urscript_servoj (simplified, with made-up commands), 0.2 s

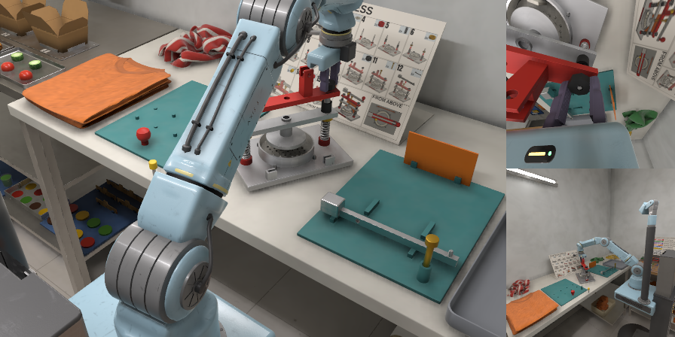R joints -9 49 5 58 -30 87 78, 701 127 1030, 0 0 -100, 100 0 0, 29. Torso joints 533. Base. Camera -248 -421 1580, 62 51 -59, 63 -78 -2
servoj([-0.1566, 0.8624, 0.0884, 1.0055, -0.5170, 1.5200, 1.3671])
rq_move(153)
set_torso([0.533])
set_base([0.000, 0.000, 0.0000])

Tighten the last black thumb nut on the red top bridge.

servoj([-0.1938, 0.8457, -0.0199, 1.0368, -0.4263, 1.4927, 1.7744])
rq_move(252)
set_base([0.000, 0.000, -0.0002])
